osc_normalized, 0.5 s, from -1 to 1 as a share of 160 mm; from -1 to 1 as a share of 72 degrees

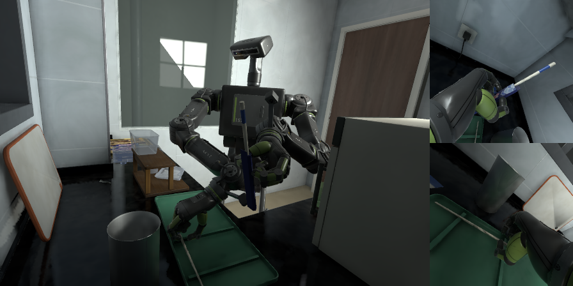R 619 -130 822, 17 -19 -97, 57 -79 25, 7, tips 17 31 106, 18 63 108, 7 43 74, -10 40 66, -21 39 60. L 717 17 1074, 70 -66 -28, -66 -74 13, 9, tips 17 -30 107, 18 -62 108, 6 -45 63, -10 -43 56, -22 -42 51. Base. Camera 1099 21 1214, -96 -17 -23, -19 98 7

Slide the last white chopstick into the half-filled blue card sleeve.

[0.002, 0.001, -0.011, 0.002, -0.001, -0.002, 0.84, 0.000, 0.000, 0.000, 0.000, 0.000, 0.000, 0.000, 0.000, 0.000, 0.000, 0.000, 0.000, 0.000, 0.000, 0.000, 0.003, -0.004, 0.001, 0.000, 0.000, 0.000, 1.00, 0.000, 0.000, 0.000, 0.000, 0.000, 0.000, 0.000, 0.000, 0.000, 0.000, 0.000, 0.000, 0.000, 0.000, 0.000, 0.000, 0.000, 0.000]
